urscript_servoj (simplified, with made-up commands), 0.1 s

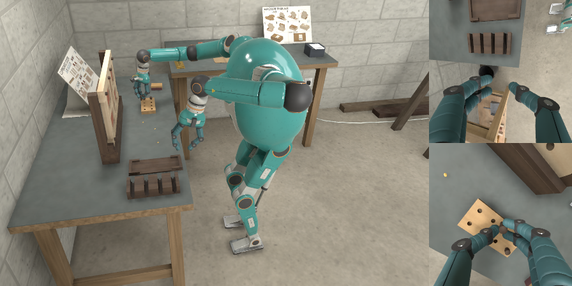R joints 53 60 -27 86 63 -92 71, 548 -383 843, 14 -2 -99, 68 -73 11, 4, tips 0 -10 145, 12 12 146, -12 10 146. L joints 115 114 -94 128 96 -73 36, 392 395 1020, 27 0 -96, -96 3 -27, 27, tips 0 23 146, 12 -22 147, -12 -22 147. Torso joints 455. Base. Camera 481 1363 1703, -16 -80 -57, -98 19 1
right: servoj([0.9267, 1.0499, -0.4776, 1.4992, 1.0984, -1.6051, 1.2429])
right: rq_move(248)
right: set_thumb([0.000, -0.010, 0.145])
right: set_index([0.012, 0.012, 0.146])
right: set_middle([-0.012, 0.010, 0.146])
left: servoj([2.0037, 1.9903, -1.6451, 2.2320, 1.6805, -1.2730, 0.6308])
left: rq_move(199)
left: set_thumb([0.000, 0.023, 0.146])
left: set_index([0.012, -0.022, 0.147])
left: set_middle([-0.012, -0.022, 0.147])
set_torso([0.455])
set_base([0.000, 0.000, 0.0000])

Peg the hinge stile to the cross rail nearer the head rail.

right: servoj([0.8408, 1.0384, -0.4581, 1.7060, 0.9501, -1.4691, 1.4497])
right: rq_move(255)
right: set_thumb([0.000, -0.002, 0.142])
right: set_index([0.012, 0.006, 0.144])
right: set_middle([-0.012, 0.004, 0.144])
left: servoj([2.0058, 1.9922, -1.6429, 2.2327, 1.6817, -1.2750, 0.6301])
